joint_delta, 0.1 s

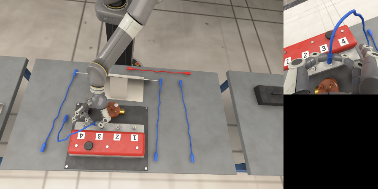R joints -45 55 -49 111 123 35 -4, 751 62 182, 69 4 -73, -17 -96 -21, 10, tips 0 -20 158, 30 95 176, 0 13 160, -30 95 177. Torso joints 899. Base. Camera 955 244 1055, -43 2 -90, -18 98 11

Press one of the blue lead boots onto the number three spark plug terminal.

R495515498496515502495490t500518489i500499501m500472480r500499500 B500500500
